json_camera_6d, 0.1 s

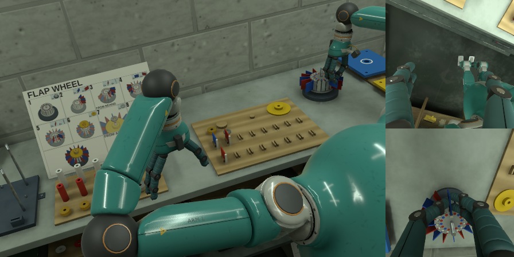R 525 -187 1352, 3 85 53, -89 27 -38, 0, tips 0 -8 146, 12 7 147, -12 8 146. L -34 110 851, 13 81 57, 81 -42 41, 126, tips 0 75 145, 12 -74 147, -12 -74 147. Base. Camera 777, -13 -81 -57
{"right": {"position": [0.525, -0.187, 1.352], "rotation": [0.462, 0.463, -0.757, -0.887, 0.266, -0.378], "gripper": 0.000, "thumb": [0.000, -0.008, 0.146], "index": [0.012, 0.007, 0.147], "middle": [-0.012, 0.008, 0.146]}, "left": {"position": [-0.034, 0.110, 0.851], "rotation": [-0.571, -0.409, 0.712, 0.811, -0.417, 0.411], "gripper": 0.126, "thumb": [0.000, 0.075, 0.145], "index": [0.012, -0.074, 0.147], "middle": [-0.012, -0.074, 0.147]}, "base": [0.000, 0.000, 0.000]}

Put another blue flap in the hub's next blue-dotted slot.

{"right": {"position": [0.526, -0.179, 1.358], "rotation": [0.461, 0.464, -0.756, -0.887, 0.266, -0.378], "gripper": 0.000, "thumb": [0.000, 0.004, 0.141], "index": [0.012, -0.004, 0.142], "middle": [-0.012, 0.001, 0.143]}, "left": {"position": [-0.034, 0.110, 0.851], "rotation": [-0.571, -0.409, 0.712, 0.811, -0.417, 0.411], "gripper": 0.126, "thumb": [0.000, 0.075, 0.145], "index": [0.012, -0.074, 0.147], "middle": [-0.012, -0.074, 0.147]}, "base": [0.000, 0.000, 0.000]}
